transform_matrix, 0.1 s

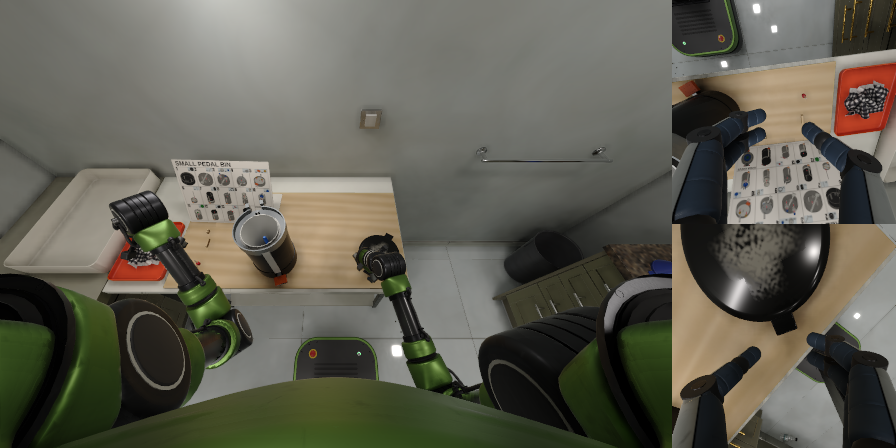R 409 -113 934, 8 -4 -100, -76 -65 -3, 50, tips 0 -34 146, 12 33 146, -12 33 147. L 402 500 1155, 5 7 -100, 21 98 8, 39, tips 0 28 145, 12 -28 147, -12 -27 147. Base. Head 0 58. Camera 101 1 1762, 53 0 -85, 0 -100 0
right matrix: 0.649 -0.757 0.076 0.409 -0.757 -0.652 -0.045 -0.113 0.083 -0.028 -0.996 0.934; gripper: 0.050; thumb: 0.000 -0.034 0.146; index: 0.012 0.033 0.146; middle: -0.012 0.033 0.147
left matrix: -0.977 0.208 0.054 0.402 0.211 0.975 0.066 0.500 -0.039 0.076 -0.996 1.155; gripper: 0.039; thumb: 0.000 0.028 0.145; index: 0.012 -0.028 0.147; middle: -0.012 -0.027 0.147
base: 0.000 0.000 0.000
head: 0.000 1.012

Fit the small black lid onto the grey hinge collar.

right matrix: 0.643 -0.762 0.074 0.418 -0.761 -0.647 -0.047 -0.125 0.084 -0.027 -0.996 0.905
